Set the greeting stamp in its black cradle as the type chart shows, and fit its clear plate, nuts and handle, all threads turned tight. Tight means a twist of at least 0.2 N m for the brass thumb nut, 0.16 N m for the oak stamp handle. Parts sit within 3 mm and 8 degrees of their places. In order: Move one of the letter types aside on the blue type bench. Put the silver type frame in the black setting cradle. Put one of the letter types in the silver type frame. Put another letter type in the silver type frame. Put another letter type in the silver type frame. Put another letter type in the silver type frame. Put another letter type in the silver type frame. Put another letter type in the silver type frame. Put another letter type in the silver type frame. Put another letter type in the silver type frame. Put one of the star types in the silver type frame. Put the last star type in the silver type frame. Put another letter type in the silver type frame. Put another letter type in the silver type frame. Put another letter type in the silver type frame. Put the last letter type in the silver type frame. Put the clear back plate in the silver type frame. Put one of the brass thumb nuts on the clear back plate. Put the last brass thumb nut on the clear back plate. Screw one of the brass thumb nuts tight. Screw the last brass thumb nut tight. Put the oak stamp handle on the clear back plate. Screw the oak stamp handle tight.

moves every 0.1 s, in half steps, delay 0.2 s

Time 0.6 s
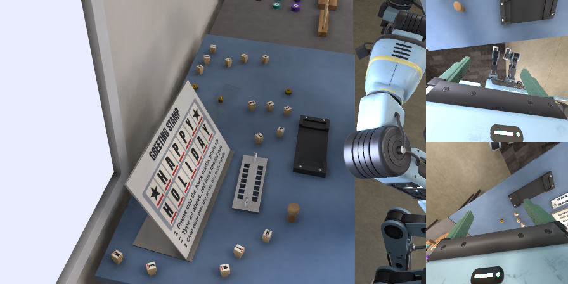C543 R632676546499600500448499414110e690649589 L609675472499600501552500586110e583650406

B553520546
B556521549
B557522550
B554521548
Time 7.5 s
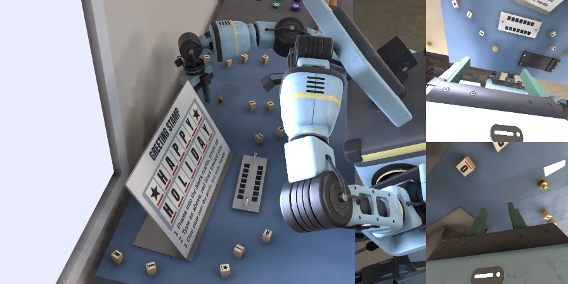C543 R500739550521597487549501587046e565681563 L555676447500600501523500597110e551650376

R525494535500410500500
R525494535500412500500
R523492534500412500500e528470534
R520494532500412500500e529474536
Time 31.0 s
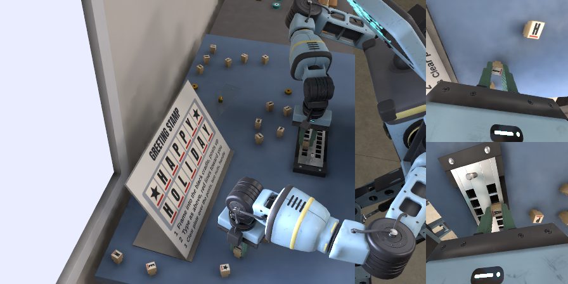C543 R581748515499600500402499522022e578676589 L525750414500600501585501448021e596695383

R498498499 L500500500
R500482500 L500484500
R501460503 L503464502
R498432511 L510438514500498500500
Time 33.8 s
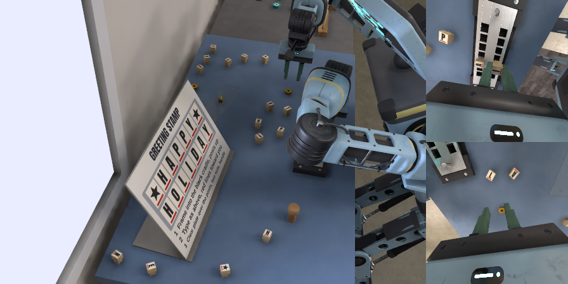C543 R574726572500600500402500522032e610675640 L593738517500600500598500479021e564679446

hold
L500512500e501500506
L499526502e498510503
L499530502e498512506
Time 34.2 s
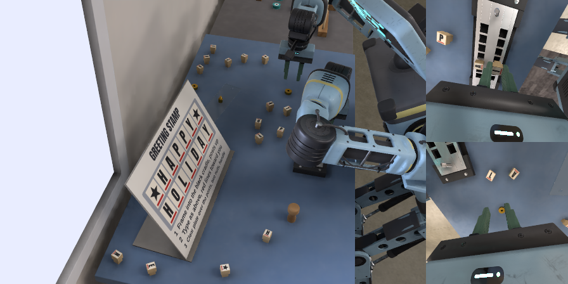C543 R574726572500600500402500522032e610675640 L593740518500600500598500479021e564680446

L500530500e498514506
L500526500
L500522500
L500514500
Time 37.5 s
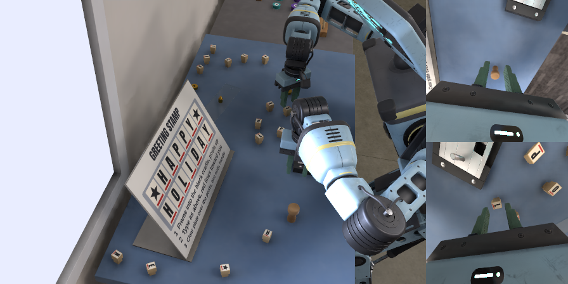C543 R572743558499600500414499449035e596684630 L564726462500600500598500479032e588685390

R500520500
R500506500
hold
hold
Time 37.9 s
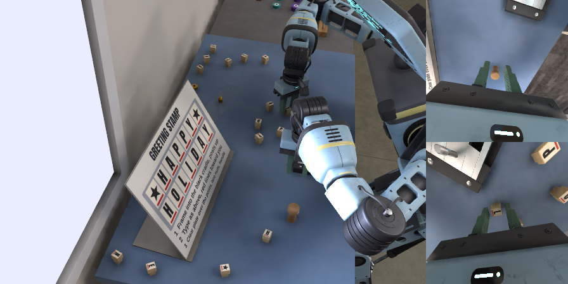C543 R571750558499600500415499447035e596687630 L564726462500600500598500479032e588685390

hold
R500496500
R500480500
R503460495500504500500
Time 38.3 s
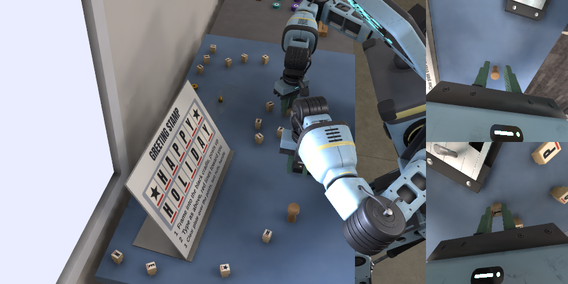C543 R572751558499600500415499447021e596687630 L564726462500600500598500479032e588685390

R511438476500512500500
R521428452500524500500
R536448418500540500500e464450437
R550478392501552498500e451456407 Le501490498
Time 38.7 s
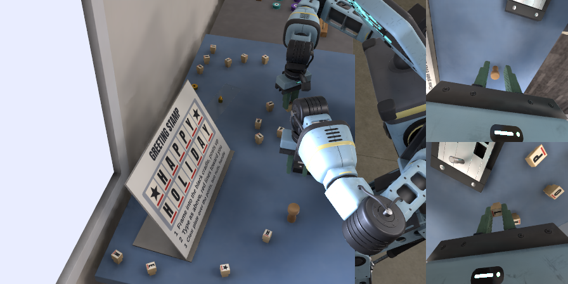C543 R573742556499600500413499451021e595683629 L564726462500600500598500479032e588685390

R556494379501558498500e447464390
R555498381498558499500e457470382
R550500389497554501500
R542504406497546501500
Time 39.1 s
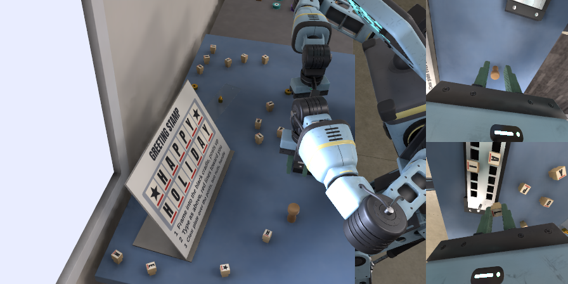C543 R582735534499600501401500485021e585673609 L564726462500600500598500479032e589684390

R527516439498532499500
R513526473498516499500
R504520491
R501506498
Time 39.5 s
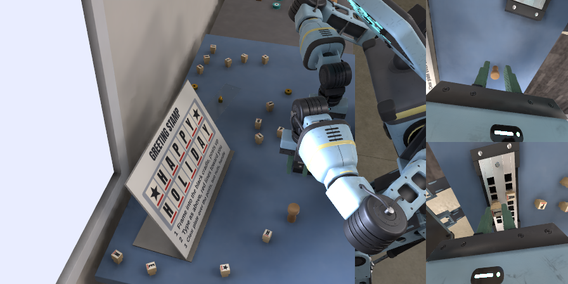C543 R591737513500600500402500521021e579670587 L564726462500600500598500479032e589684390

hold
hold
R499514502
R499526502
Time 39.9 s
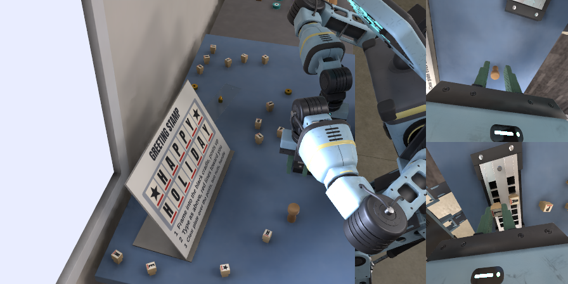C543 R592739512500600500402500521021e579671587 L564726462500600500598500479032e589684390

R500530500
R500530500
R500528500
R500522500
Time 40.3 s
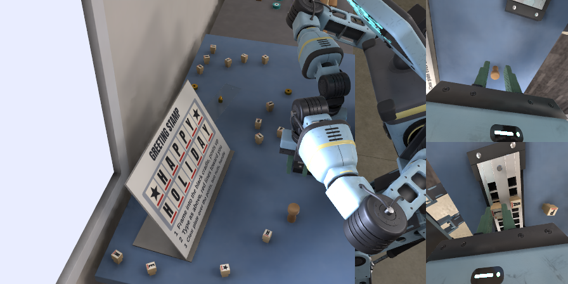C543 R591745512500600500402500521021e578674586 L564726462500600500598500479032e589684390

R500514500
R500506500500500500511
R500502500
R500502500
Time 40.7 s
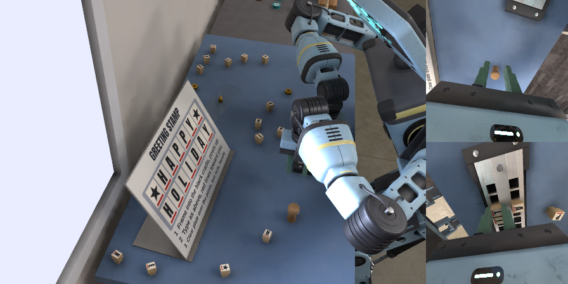C543 R591748512500600500402500521022e578676586 L564726462500600500598500479032e589684390

hold
R500496500
R500480500e504484500
R497462505500498500503e509472508
R482452529500494500500
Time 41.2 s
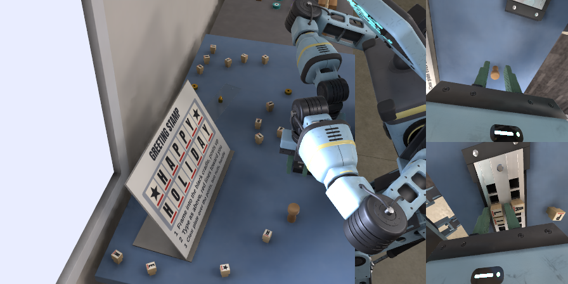C543 R591748512500600500402500521032e578676586 L564726462500600500598500479032e589684390

R465452558500488500500 L501500503500502500503
R448470585500482500500 L500498519500514500500
R436490604500476500500 L498498537500528500500
R433500612500476500500 L496498562500546500500
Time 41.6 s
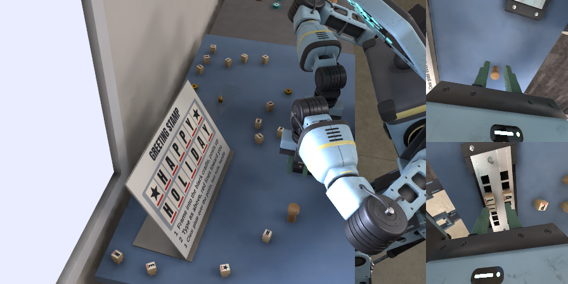C543 R588739519499600500401499517035e581671594 L564726462500600501598500478034e589684390

R431502610502476501500e544520597 L498498584500564500500
R431500610502476501500e548516585 L498496603500580500500
R430500612502476501500e548520576 L498496615500590500500
R430502612502474501500e548518566 L496496621502592501500
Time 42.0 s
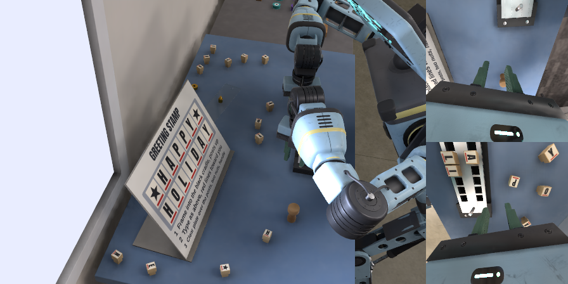C543 R573738543499600499400499499035e589676618 L563725475500600500585500447035e580683400

R432502613502474501500 L496496621502592501500
R431498610500476500500 L497494619501592503500e464496619
R431500610500476500500 L496500617501590503500e474498614
R431500610502474501500 L496518609502584501500e482508605
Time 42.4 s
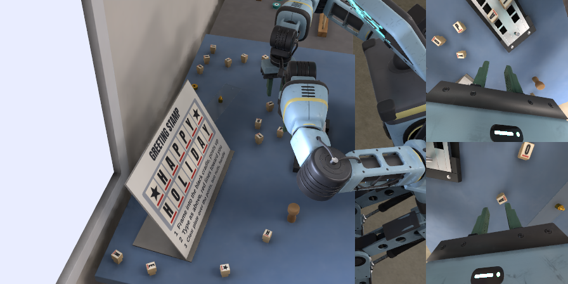C543 R557738571499600499403499477035e602681635 L563724505500600500522500402035e565682432

R431500610502474501500 L497540593502574501500
R430502609502476501500 L498562563502550501500
R430500609502476501500 L497572534502526501500
R430500609502474501500e489500491 L497564512500510500500
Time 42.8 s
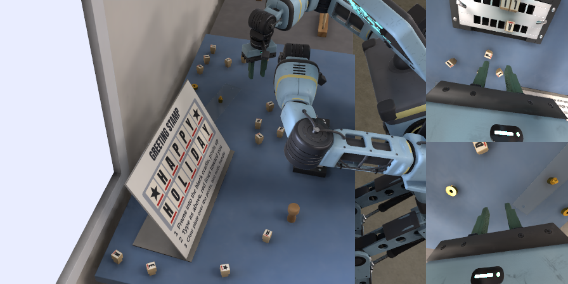C543 R542737596500600499409499460035e606684639 L563730527500600500463500407035e563687451

R432500606502474501500 L499542502
R436500599502478501500 L498520499502500501500
R444508583502482501500 L498506499
R462518552501486503500
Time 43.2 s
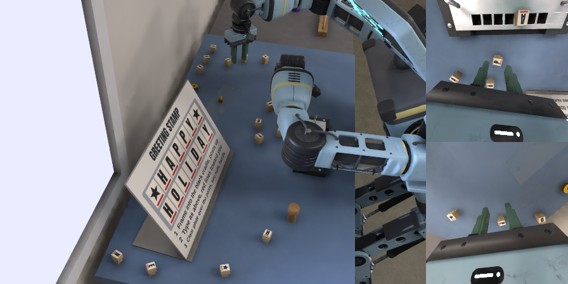C543 R528737621500600499418500443035e602685636 L563742530500600500456500410035e562693453

R483528520
R492518505502498501500
R498506499
hold
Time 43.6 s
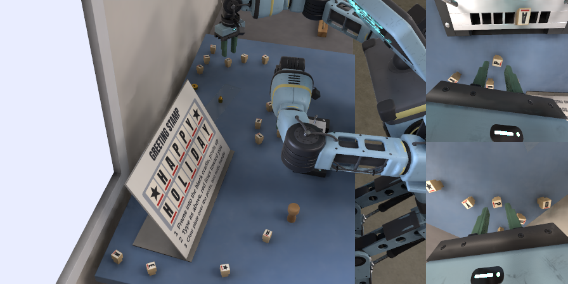C543 R521742631500600499422499437035e598688633 L563742530499600500456500410035e562693453

hold
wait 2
R498500499
hold
hold
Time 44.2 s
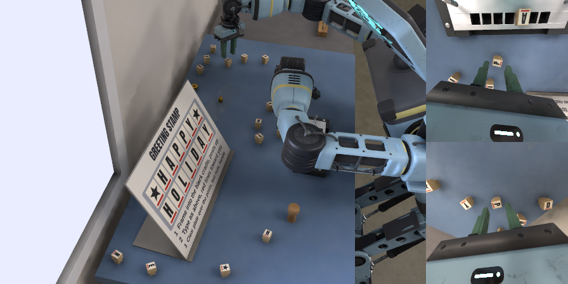C543 R521742631500600500422500437035e598688633 L563742530499600501456500410035e562693452

hold
L500518500500498500500
L500534500
L501540498
L500534500500498500475
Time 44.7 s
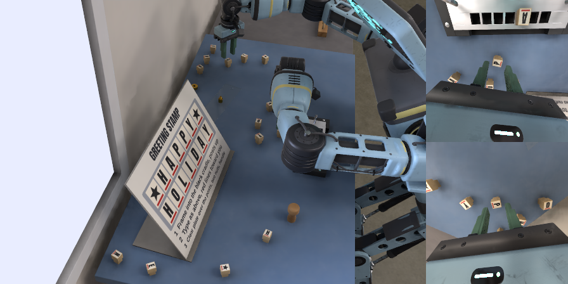C543 R521742631500600500422500437035e598688633 L563743530499600501456500410035e562694452

R500498500 L500520500
L500506500500500500500
hold
L500498500
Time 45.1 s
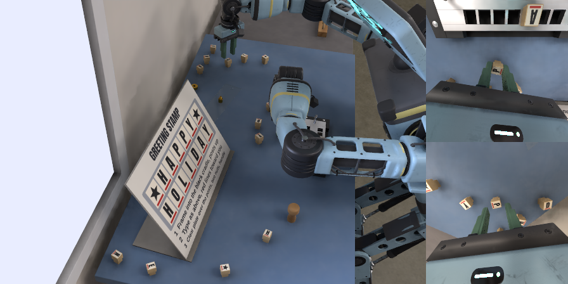C543 R521742631500600500422500437035e598688633 L563750530500600500457500410021e562698452

L500482500e500482500
L501460498500496500500
L510436495500476500500
L518424490500450500500e503450492
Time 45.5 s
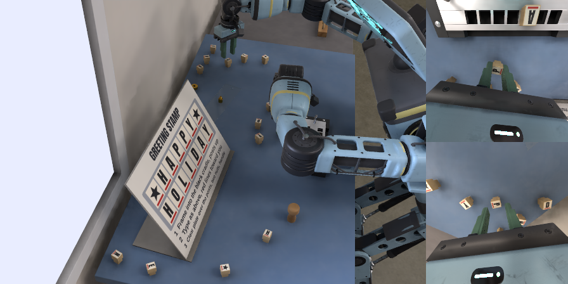C543 R521742631500600500422500437035e598688633 L563748530499600500457500409021e562696452

Re500498500 L528446487500426500500e506436487
L535478482499410497500e505452484
L536494481499402497500e505472482
L536498481500400500500
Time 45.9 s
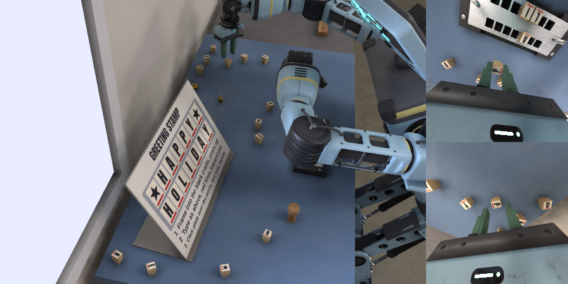C543 R521742631500600500422499437035e598688633 L569735527499600501509501400021e563683449

L538500482500400500500
R500500500 L538500482498400499500
L535502482499406497500
L532502483501414498500
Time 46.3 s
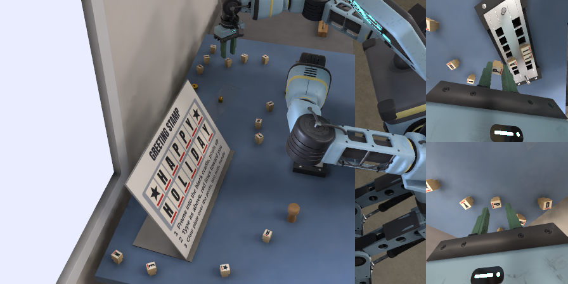C543 R521742631500600500422500437035e598688633 L576735523499600501569501428021e564681447

L525512487500436500500
L513524494498464499500
L506522499498486499500
L500510500500496500500
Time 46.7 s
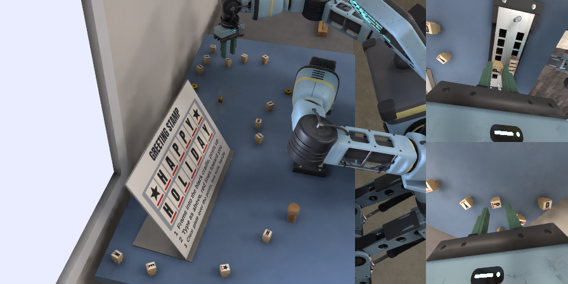C543 R521742631500600500422500437035e598688633 L582737520499600501597501475021e564679445

L500502500
hold
hold
L500510500
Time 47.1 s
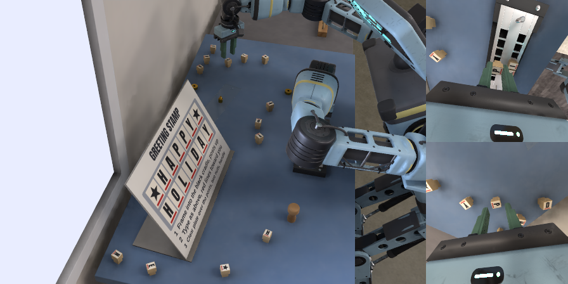C543 R521742631500600500422500437035e598688633 L582739520500600500598500479021e564680445

L501522498500498500500
L501528498
L498530499
R501512498 L500528500
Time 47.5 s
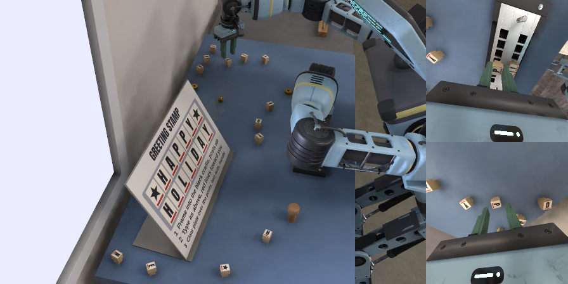C543 R521742631500600500422500437035e598688633 L582742520500600500598500480021e564682445

R504528498 L502524501
R503536499500498500500 L500516500
R502536501500498500475 L500508500500500500511
R500526500 L500504500
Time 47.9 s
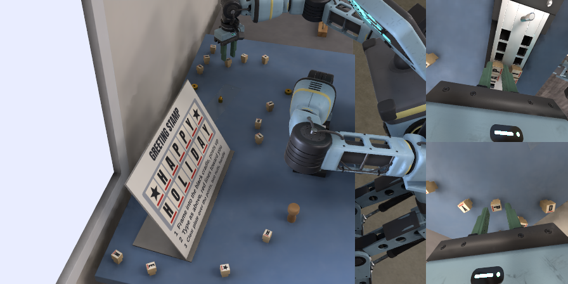C543 R521746631500600500423500437035e598689633 L582748520500600500598500480021e563685445

hold
hold
hold
R501492498 L498486499
R502472497 L498466499
